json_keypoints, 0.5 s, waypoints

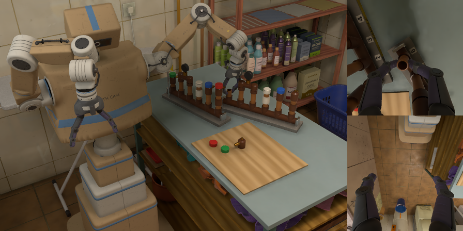R 383 -145 1116, 0 0 -100, 0 100 0, 126, tips 0 -74 146, 0 74 147. L 62 651 896, -17 -2 -98, 6 100 -4, 16, tips 0 12 143, 0 -20 145. Base. Camera 1409 -399 1826, -75 40 -53, 49 87 -4
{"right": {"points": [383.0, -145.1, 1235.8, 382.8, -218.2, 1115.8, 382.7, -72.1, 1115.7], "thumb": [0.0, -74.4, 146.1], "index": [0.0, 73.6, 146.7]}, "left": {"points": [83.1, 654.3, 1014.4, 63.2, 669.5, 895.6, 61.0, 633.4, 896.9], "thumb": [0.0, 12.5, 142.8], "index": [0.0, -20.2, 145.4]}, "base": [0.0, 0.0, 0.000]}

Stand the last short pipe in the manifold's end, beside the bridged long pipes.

{"right": {"points": [383.9, -143.3, 1235.8, 383.8, -216.5, 1115.8, 383.6, -70.4, 1115.7]}, "left": {"points": [80.8, 654.6, 1016.5, 61.1, 663.1, 898.0, 59.6, 641.7, 898.6], "thumb": [0.0, -24.0, 116.8], "index": [0.0, 35.9, 99.7]}, "base": [-0.4, 0.0, 0.001]}
